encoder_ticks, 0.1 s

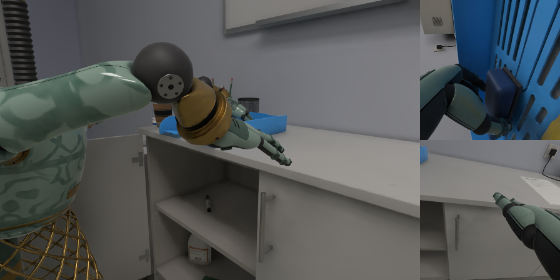R joints 112 61 85 74 124 65 -170, 476 -228 377, -8 54 -84, 98 20 3, 24, tips 47 87 63, 23 120 81, 4 127 88. L joints 113 44 73 68 -91 -44 -36, 589 272 355, 50 44 -75, -65 76 1, 31, tips 13 -9 105, 12 -69 106, 5 -37 59. Torso joints 369. Camera 431 -611 508, 4 98 -22, 100 -4 -1
3321,2745,3016,2889,3455,2784,114,24,47,87,63,23,120,81,4,127,88,3331,2554,2882,2816,1012,1545,1635,31,13,-9,105,12,-69,106,5,-37,59,369

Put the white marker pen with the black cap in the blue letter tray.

3321,2745,3016,2889,3455,2784,114,24,47,87,63,23,120,81,4,130,85,3331,2554,2882,2816,1012,1545,1635,30,13,-9,105,13,-68,106,5,-36,62,369
